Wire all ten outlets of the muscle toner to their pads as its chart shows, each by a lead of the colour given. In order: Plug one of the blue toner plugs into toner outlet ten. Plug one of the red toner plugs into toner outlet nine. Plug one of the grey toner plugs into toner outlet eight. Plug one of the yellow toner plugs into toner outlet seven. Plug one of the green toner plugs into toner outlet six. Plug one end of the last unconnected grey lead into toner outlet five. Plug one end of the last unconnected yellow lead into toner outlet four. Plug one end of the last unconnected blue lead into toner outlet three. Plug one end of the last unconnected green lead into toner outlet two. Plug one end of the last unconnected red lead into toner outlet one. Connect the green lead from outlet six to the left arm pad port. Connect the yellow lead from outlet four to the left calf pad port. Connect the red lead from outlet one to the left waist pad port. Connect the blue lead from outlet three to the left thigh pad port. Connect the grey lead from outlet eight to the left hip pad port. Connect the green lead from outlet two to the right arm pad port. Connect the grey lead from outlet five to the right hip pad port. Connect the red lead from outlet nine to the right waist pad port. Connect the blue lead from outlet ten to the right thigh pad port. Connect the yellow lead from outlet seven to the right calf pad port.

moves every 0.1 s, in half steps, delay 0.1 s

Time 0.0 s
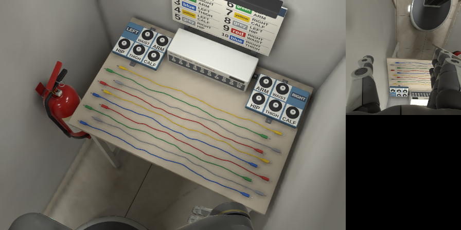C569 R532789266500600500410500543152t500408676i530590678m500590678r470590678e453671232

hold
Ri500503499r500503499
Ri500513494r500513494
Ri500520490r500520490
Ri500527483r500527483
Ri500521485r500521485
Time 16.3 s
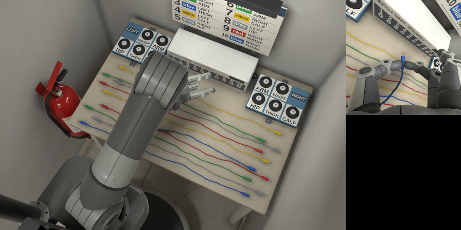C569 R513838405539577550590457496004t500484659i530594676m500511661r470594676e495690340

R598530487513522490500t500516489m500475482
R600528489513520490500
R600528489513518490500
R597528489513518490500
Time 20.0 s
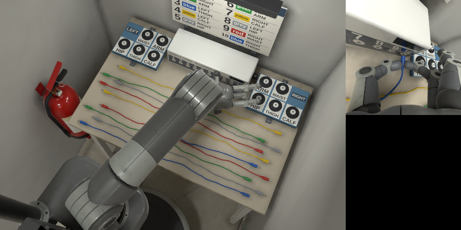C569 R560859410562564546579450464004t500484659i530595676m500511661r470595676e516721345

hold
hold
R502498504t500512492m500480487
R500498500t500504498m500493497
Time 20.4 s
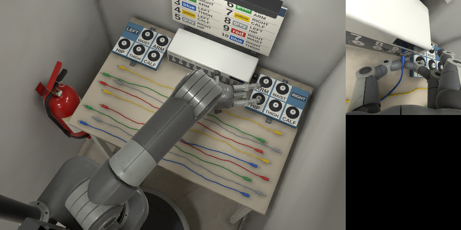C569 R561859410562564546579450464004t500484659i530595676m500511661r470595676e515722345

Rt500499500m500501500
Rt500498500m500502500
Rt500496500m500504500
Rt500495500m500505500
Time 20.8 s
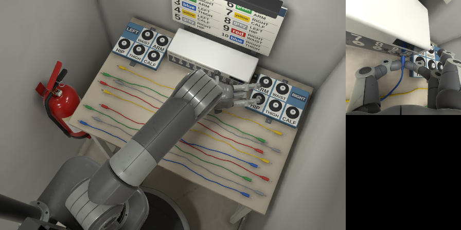C569 R561858410562563546579450464006t500483659i530595676m500512661r470595676e516721345

R501506496503500500500i500514493m500506499r500514493
R501510493504500498500t500498499i500520489r500517491
R502510491504500498500i500520488r500517490
R504508493504500498500t500506499i500518486m500495499r500519486
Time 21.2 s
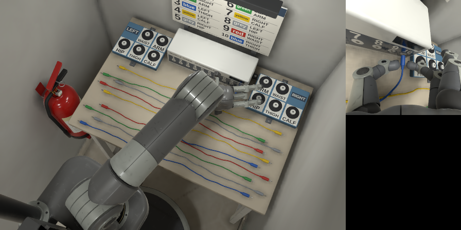C569 R561860410562562547578450464015t500479658i530607670m500518661r470606671e517723345

R503506497t500506500
R502502501i500507494m500495500
R502500501t500499500m500495500
Rt500501498i500500501m500495497r500499500
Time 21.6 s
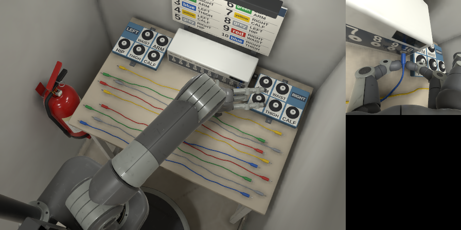C569 R561861409563561548578450463007t500484658i530624657m500514660r470624657e518725344

Rt500508495i500493506m500486491r500494505
Rt500515491m500479485r500493506
Rt500516491i500491507m500478485r500492506
R500500503t500516491i500494504m500477485r500492506
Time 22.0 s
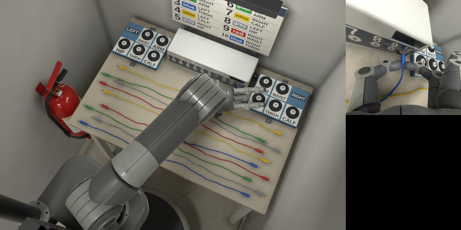C569 R561861409563561548578450463005t500484657i530617664m500512659r470620661e518725344

R504498508i500496502m500476485r500492506
R506498515i500499500r500492505
R509496520r500492505
R511496524i500504498r500492505
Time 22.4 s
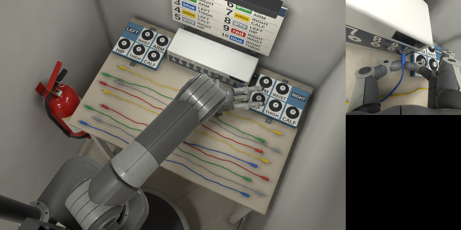C569 R562861409562561548578450463004t500485657i530604672m500512659r470610668e518725344

R511496524r500492505
R511496522m500475484r500491504
hold
R511496522i500499500r500495502
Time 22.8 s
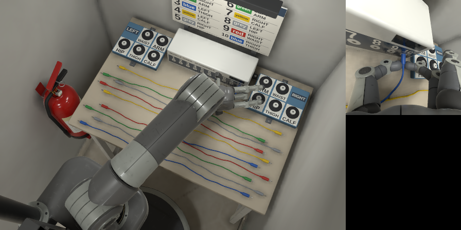C569 R562861410562562548578450463005t500485657i530607671m500512659r470600674e517725345

hold
Ri500497502
Ri500495503
hold
R509496520t500509495i500499500m500484491
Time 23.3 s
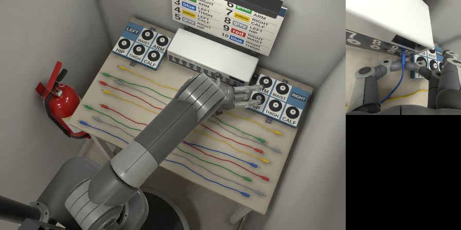C569 R562861410562562548578450463005t500485657i530605672m500512659r470595676e517725345

R505496509t500502499i500503498m500497499
R502496504t500499500i500504498m500501500
R502498501t500498500m500502500
Rt500496500m500503500
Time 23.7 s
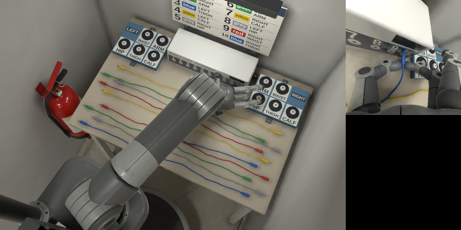C569 R562861410562561549578450463007t500483657i530606671m500514659r470595676e518725345

Rm500503500
R502500501t500497500
Rt500498500
hold
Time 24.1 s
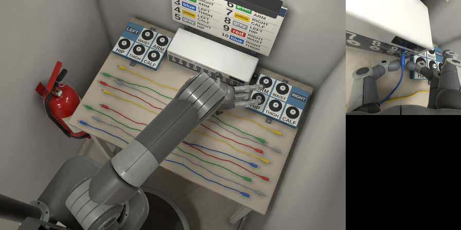C569 R562861411563561549578450463014t500480657i530606671m500517659r470595676e518725345

R498500499t500501501i500518486r500530481
R496496499t500504500i500516488m500496499r500527484
R491490498t500501501i500515488m500500501r500522484
R484482495500498500500t500504499i500503498m500495498r500504497
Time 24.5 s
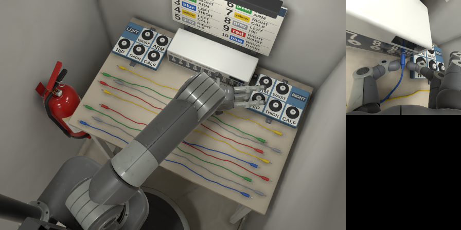C569 R561860410563561548578450463011t500481657i530621660m500515659r470621661e517724345

R473474496499496502500t500500501i500503497m500501501r500504496
R457468499493492505500
R442464502489486507500i500503497
R425460506485480509500i500503497r500505496
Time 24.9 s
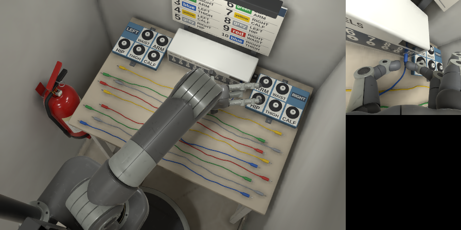C569 R554854410559564550581450468010t500482658i530621661m500515659r470621660e515718344

R416458508483476512500r500505496
R409460511483472514500
R404464510485470516500i500503497r500502498
R403470511485470516500
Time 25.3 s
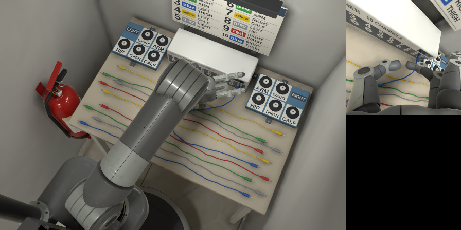C569 R532845412541576551590456493011t500482658i530620661m500516660r470625657e504700341

R403474511486468514500i500503497
R400480511489466514500i500503497
R399488510490466515500i500503497
R401498510490466515500i500507494
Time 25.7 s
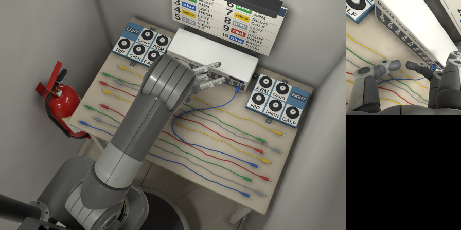C569 R509840414520583552592466519011t500482658i530618663m500516660r470625657e498692339

R402508510493466515500
R402516510496466515500i500507493
R403522508497466516500i500503497
R402526510500466516500
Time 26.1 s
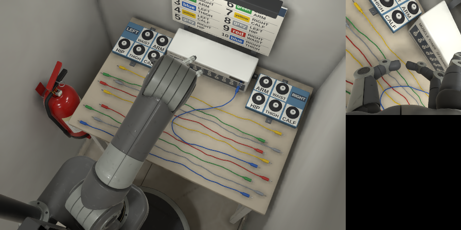C569 R490843416501586551588475541011t500482658i530623659m500516660r470625657e499693339

R402528510503466515500
R402526510503466515500i500504496
R403526508506466515500
R400526509507466516500
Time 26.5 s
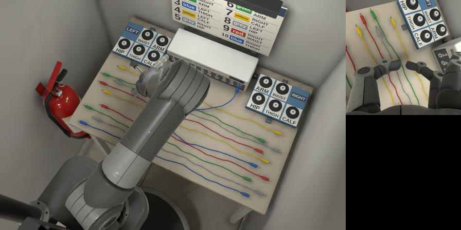C569 R468848418479585549577483562011t500482658i530622659m500516660r470625657e507702341

R400524509509468518500
R400522509512468517500
R406522508513468516500
R417520507513472516500
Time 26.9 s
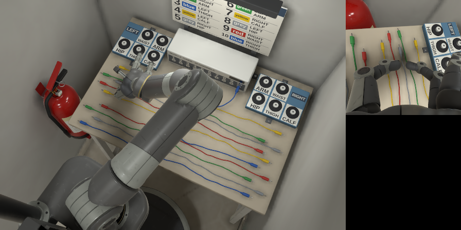C569 R443854419456577546558485580011t500482658i530622660m500516660r470625657e517723344

R431516506510480513500
R453510503508486509500
R472504503506492505500
R489502501503496503500
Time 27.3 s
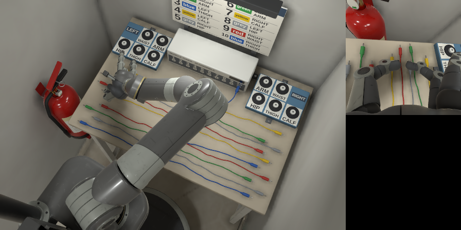C569 R432856420446571545550484585011t500482658i530622660m500516660r470625657e520734345

hold
hold
R489510507500502503500
R477522515500506503500
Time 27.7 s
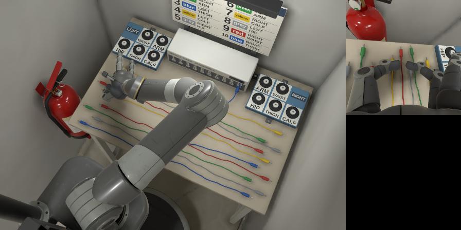C569 R430857421445570545550484585011t500482658i530622660m500516660r470625657e521738345

R465532523500508500500
R460538527500510500500
R469538519
R485530509502504501500
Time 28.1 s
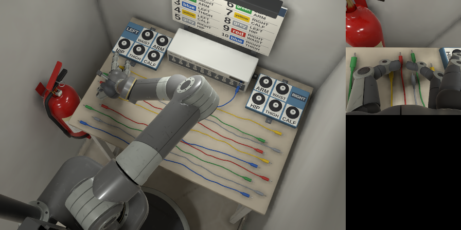C569 R423864425447570548554485583011t500482658i530622660m500516660r470625657e516743352

R495520503
R499514502t500504500i500503497m500496500
R500510500t500505500
Rm500495500
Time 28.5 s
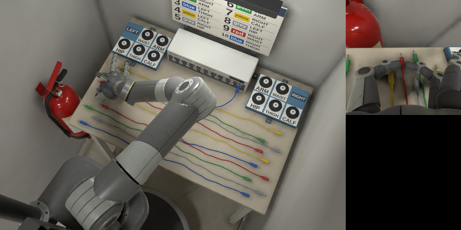C569 R421868426447569549555485582006t500484658i530621660m500513660r470625657e514749354

Rt500504500m500495500
Rt500502498i500502498m500494496r500498502
Rt500506495i500499501m500487491r500493506
Rt500510493i500495504m500481487
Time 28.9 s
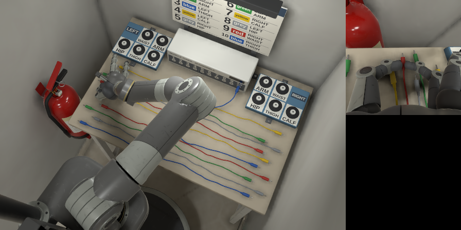C569 R421868426447569549555485582005t500485658i530620661m500513660r470624658e514748354

Ri500493506m500482489r500492506
Rt500512493i500492506m500481489r500492506
Ri500493505r500492506
Rr500492506
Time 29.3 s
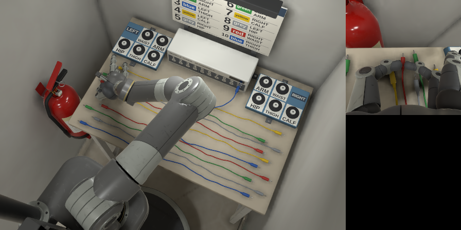C569 R422868427447569549556485582004t500485658i530611668m500512660r470616664e514748354

R501506498500500500500
R500502497t500515491i500501499m500478486r500492505
R500494497t500515490m500477485r500492505
R501476498497502500500t500516490r500492505
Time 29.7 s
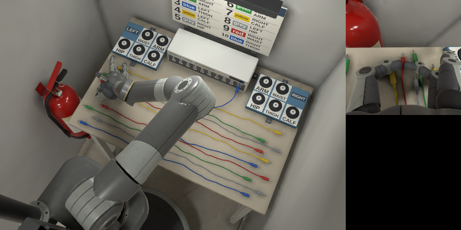C569 R422867426448569550556484582004t500485658i530604673m500512660r470611668e514747354

R507456498495506496500m500476484r500492505
R514438499494510492500t500515490i500504497m500478486r500492505e472402506
R521428499492516488500t500516489m500476484r500492504e459382503
R527422499491518485500e438368501
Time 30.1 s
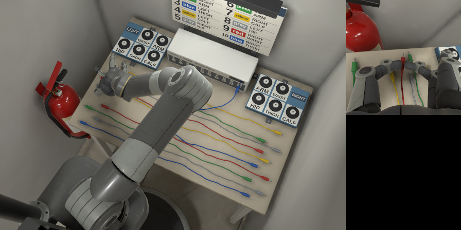C569 R424857426454573550560484578004t500485659i530603674m500512660r470602673e510735355

R534422497491520485500m500477485r500496502e423360494
R537422496491522485500r500496502e410362483
R549426494491524482500e401370476
R560432493492526478500e392380468
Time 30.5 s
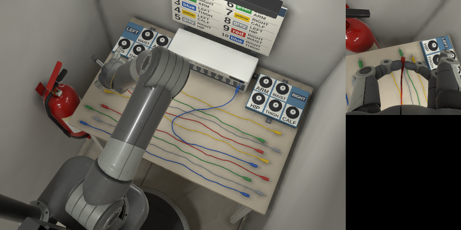C569 R433840425470581551570482569004t500485659i530601674m500512660r470596676e496706353

R573446490493530477500
R583466487493534477500
R591480487496534476500
R597492486499534476500
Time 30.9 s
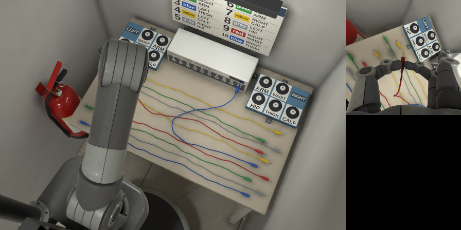C569 R450831423495586551581473552004t500485659i530601674m500512660r470595676e474685346

R602500483500534474500
R603502481502532476500
R602502480503530477500
R602506480505530478500
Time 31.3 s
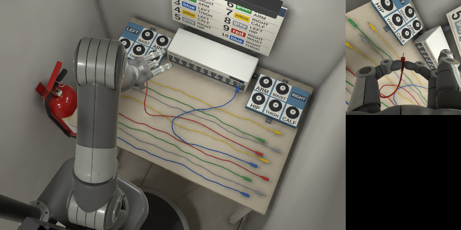C569 R472830419522584550585459532004t500485659i530601674m500512660r470595677e463681346

R600514481506528479500
R599522480508526478500
R599528480509524479500
R596534480510522482500
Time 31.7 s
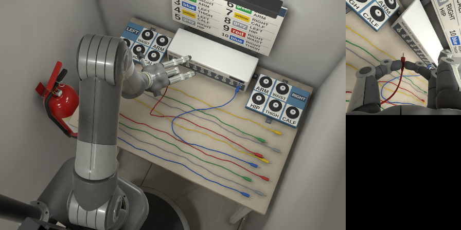C569 R495833414544576548583445512004t500485659i530601674m500512660r470595677e463685350

R597536479510520482500
R595538479512520482500e535560539
R595536479512520482500
R597536479512518482500
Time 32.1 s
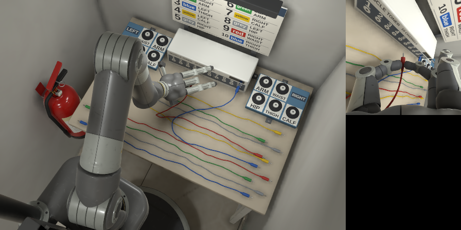C569 R516841410560566545576435494004t500485659i530601674m500512660r470595677e469697359

R597534479514516483500
R596534478514516483500
R586534483513514485500
R574538488510512488500
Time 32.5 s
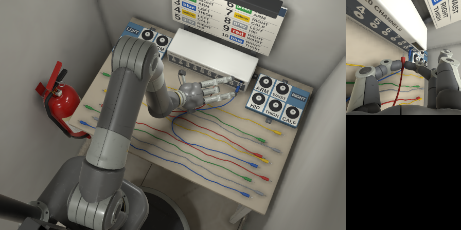C569 R538848405573553543565427479004t500485659i530601674m500512660r470595677e477711365

R555538499508508491500
R538538508505504494500
R523534513503502497500
R513528516
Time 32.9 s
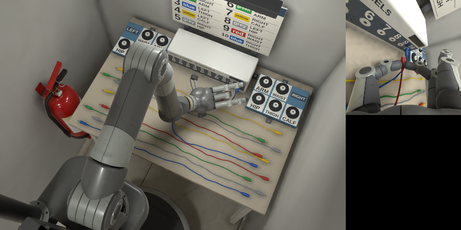C569 R549857406578547541560425471004t500485659i530601674m500512660r470595677e482727369

R507518514m500478487
R502508510t500513491i500505497m500483491r500498501
R501502506t500510493i500504497m500489494r500497501
Rt500509494i500505497m500489495
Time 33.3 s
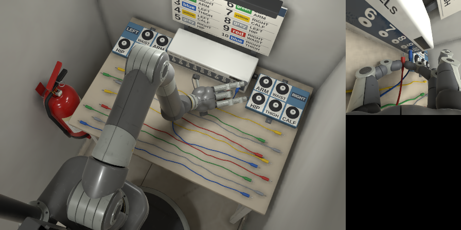C569 R550860409578547541560425471004t500485659i530602674m500512661r470594677e483730370

Rr500499500
Rm500489494r500502499
hold
hold
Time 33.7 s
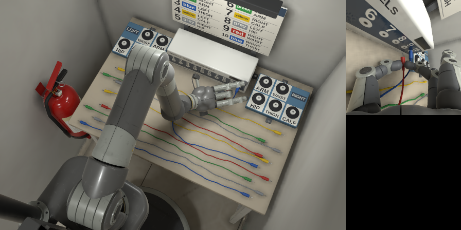C569 R550860409578547541560425471004t500485658i530606672m500512661r470593677e483730370

R502498504501504498500
R505496509501506498500i500502499
R504496514503508497500
R504496514504510498500
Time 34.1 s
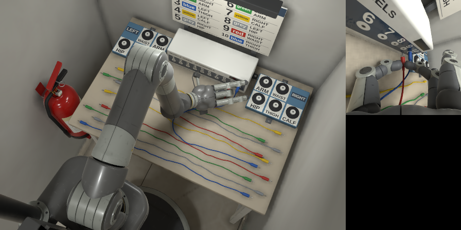C569 R551859410580546539558425469004t500485658i530607671m500512661r470594677e482730370

R504498511501508498500
R504500511
R504500508
R503500505
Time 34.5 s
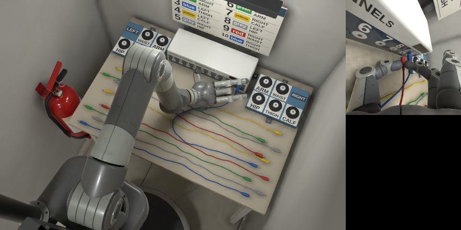C569 R552859412582544536556424465004t500485658i530608670m500512661r470594677e480732371

R502498504
hold
hold
hold
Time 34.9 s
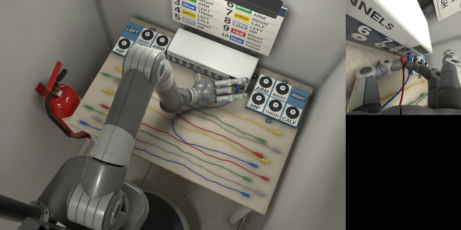C569 R552859413582544536556424466004t500485658i530608670m500512661r470594677e480732371

R502500504
R503500505
R504500508t500509494m500485491
R505500509t500511493m500483489
R505500509t500512493m500480488
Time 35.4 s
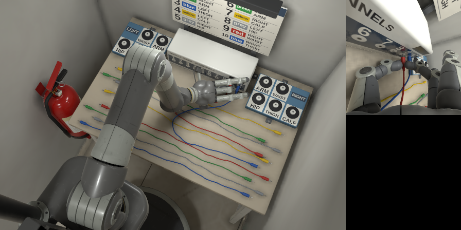C569 R552859414582544535556424466004t500486658i530608670m500513661r470594677e480732371

R504500508t500513492m500478486
Rt500515491m500476484
Rt500515490m500475482
hold
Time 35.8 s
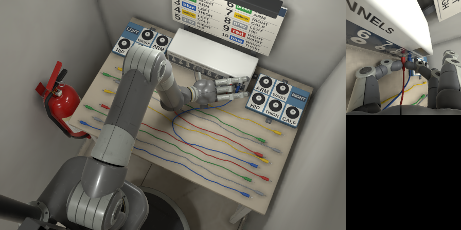C569 R553859414582545535556424465004t500486658i530608670m500513661r470594677e480732371

hold
R503498503t500508495m500486492
R500498500t500501500m500499500e511500496
R501500498t500498500m500501500e511500496
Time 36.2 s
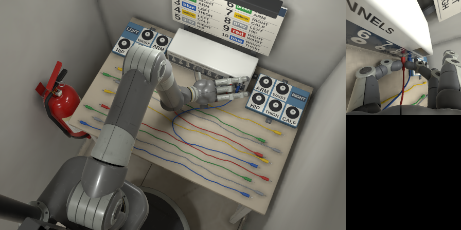C569 R553859414582544536556424466004t500486658i530608670m500513661r470594677e480732371

R501500498t500497500m500503500e500500500
Rt500495500m500505500
Rt500494500i500505497m500506500r500509496
R504504495500496500500t500496500i500509494m500504499r500519490
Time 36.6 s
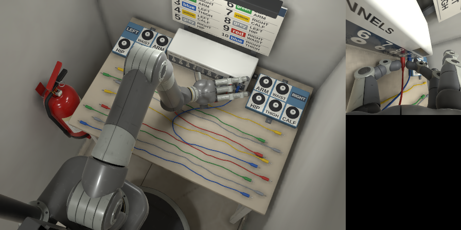C569 R553859414582544536556424466013t500481658i530609670m500517661r470596676e481732371

R506508489499492502500r500519489
R509508486496490502500i500506495r500516489
R509506489496490502500t500506500i500510491m500495499r500515488
Ri500509492
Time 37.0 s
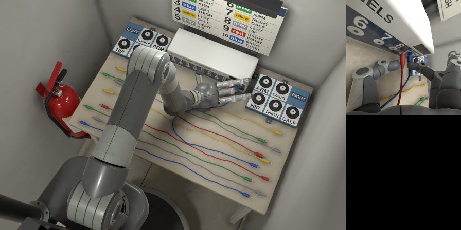C569 R554860412580546540558424470016t500479658i530617664m500519661r470616664e483732370

Rt500505500m500495500
Rt500498500m500495500
Rt500502498i500500501m500495497r500500501
R502500501t500508494i500495504m500486491r500494505
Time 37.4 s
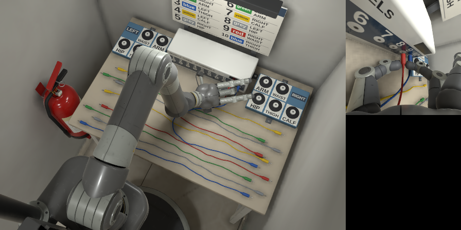C569 R554861412579546540559424471008t500482658i530624657m500514661r470625657e484732370

Rt500515490i500493506m500479485r500493506
Rt500516490i500492506m500478485r500490508
R502500501t500516491i500492506m500478486r500494504
R502498507i500492506m500477486r500496503
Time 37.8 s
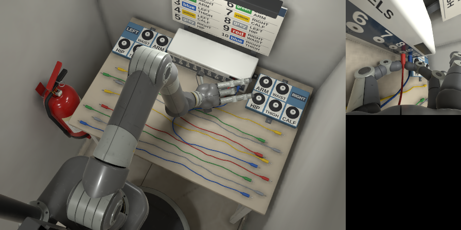C569 R555861412579546540559424471004t500485656i530615664m500512658r470610669e484732370

R504498514t500513493i500492505m500479488r500498501
R508498519500498500500t500515492i500492505m500477486
R509498523i500492505
R511496524i500492505r500503498
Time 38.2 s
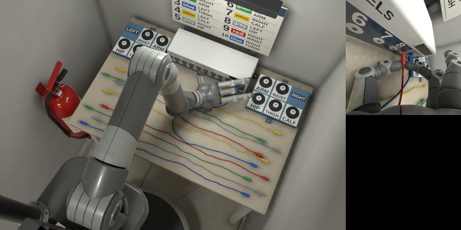C569 R555861413579547540559425472004t500485656i530607670m500512658r470604673e485732370

R509496523i500492504
R509496520i500492504
hold
hold
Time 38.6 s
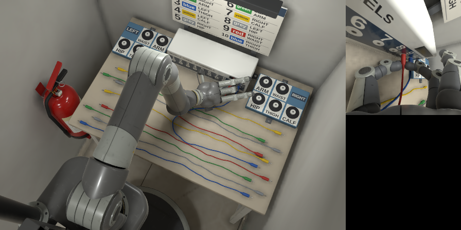C569 R555861414579547541559425472004t500485656i530597675m500512658r470604673e485733370

R504496511t500509495i500499500m500485492r500502499
R500496503t500502499i500502499m500497499r500501500
Rt500499500m500501500
Rt500498500m500502500r500499500
